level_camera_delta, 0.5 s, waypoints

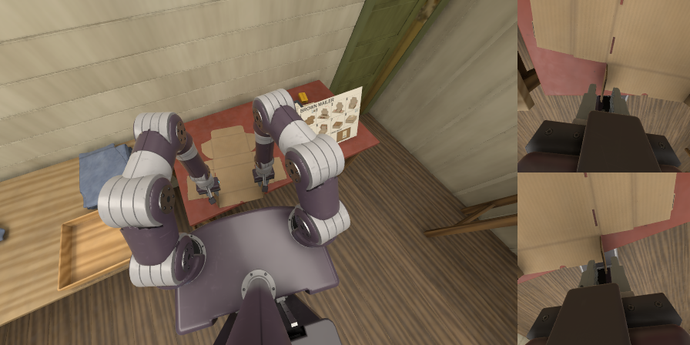R 21 803 356, 0 100 0, 97 0 24, 26. L -223 804 298, 0 100 0, 97 0 24, 27. Base. Camera 906, 0 89 46, 100 0 0

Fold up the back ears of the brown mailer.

R500501502500500500500 L500501502500500500500 B500500500
